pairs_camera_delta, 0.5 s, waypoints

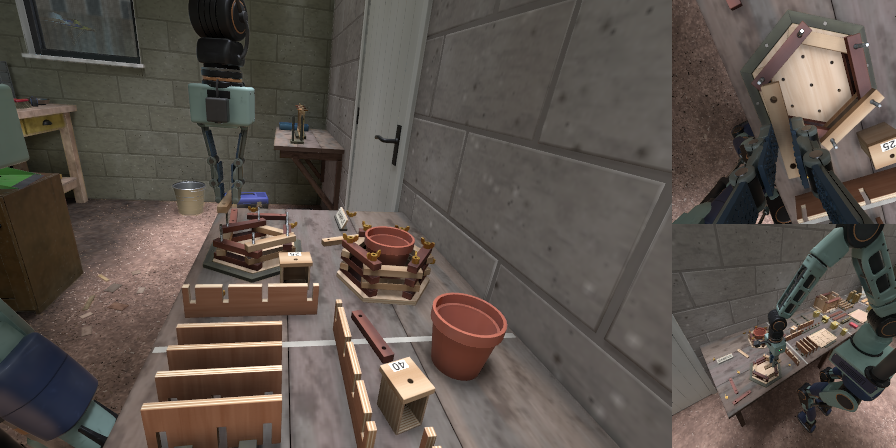R -201 -61 613, -8 92 38, 99 4 10, 16. Base. Camera 334, 8 -92 -38

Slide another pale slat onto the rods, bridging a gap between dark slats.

position x=-15 y=+5 z=+16 rotation rx=+0.7 ry=-3.5 rz=-1.2 grip=-7 | base forward=+0 left=+0 turn_left=+0.0
